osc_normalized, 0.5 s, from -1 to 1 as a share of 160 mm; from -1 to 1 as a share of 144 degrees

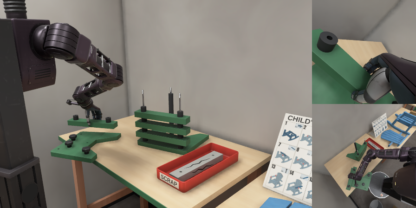R 498 98 840, 0 0 -100, 99 13 0, 43, tips 13 11 104, 18 66 105, 3 67 105, -11 66 102, -23 66 92. Base. Camera -596 -786 1290, 88 40 -26, 41 -91 -4

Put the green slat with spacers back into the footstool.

[0.014, -0.259, 0.565, 0.001, -0.001, -0.016, 0.29, -0.008, -0.001, 0.005, 0.000, 0.000, 0.000, -0.001, -0.007, 0.000, -0.001, -0.007, -0.005, 0.000, 0.000, 0.000, 0.000, 0.000, 0.000]
